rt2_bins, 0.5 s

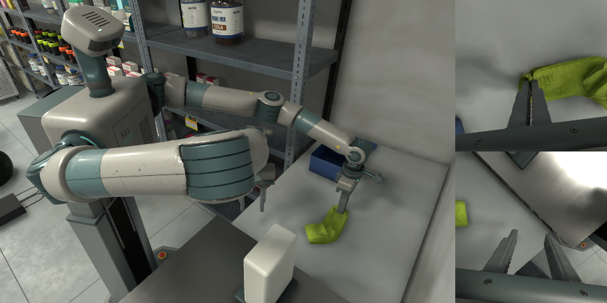R 481 -3 148, 0 0 -100, -99 -16 0, 50. L 792 166 17, -3 -6 -100, -42 -90 7, 4. Base. Camera 578 -616 819, -22 78 -59, 97 23 -5

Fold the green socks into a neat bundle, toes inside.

0 128 128 128 128 128 128 155 117 114 166 141 123 116 243 128 128 128
